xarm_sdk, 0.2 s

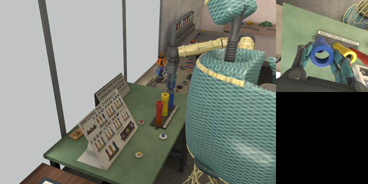R 574 -491 224, 0 0 -100, -20 98 0, 62. Base. Camera -237 1031 1064, 52 -71 -47, -81 -59 0
arm.set_servo_cartesian([574.3, -490.5, 223.8, 180.0, 0.1, -168.7])
arm.set_gripper_position(471)
base.move(0.0, 0.0, 0.0)

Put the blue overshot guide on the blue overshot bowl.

arm.set_servo_cartesian([568.4, -503.0, 212.9, 180.5, -0.2, -168.2])
arm.set_gripper_position(394)
